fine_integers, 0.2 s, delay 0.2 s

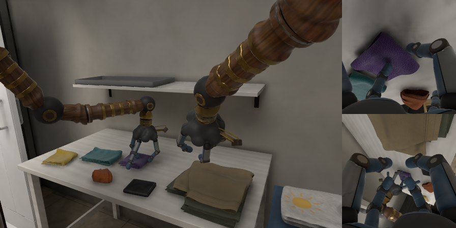R 481 -366 230, 54 30 -79, -55 83 -6, 46, tips 0 -33 179, 33 0 179, 0 33 179, -33 0 179. L 671 8 39, -2 12 -99, 9 -99 -12, 50, tips 0 35 179, 146 0 157, 0 -35 179, -146 0 157. Base. Camera -216 -629 545, 85 45 -25, 46 -89 -3
48091,-36575,22977,-7423,23710,1799,4580,0,-3278,17860,3253,-24,17870,-21,3262,17866,-3288,-23,17866,67084,798,3935,-30138,-1358,168,4976,0,3476,17873,14571,24,15730,-9,-3460,17892,-14591,-5,15742,0,0,0

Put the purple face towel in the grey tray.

48094,-36599,22968,-7422,23710,1803,4591,0,-3286,17860,3240,-49,17844,-15,3301,17898,-3345,-22,17889,67098,784,2660,-30169,-1359,123,4984,0,3449,17929,14625,38,15716,-9,-3495,17905,-14646,-5,15783,6,-15,-2
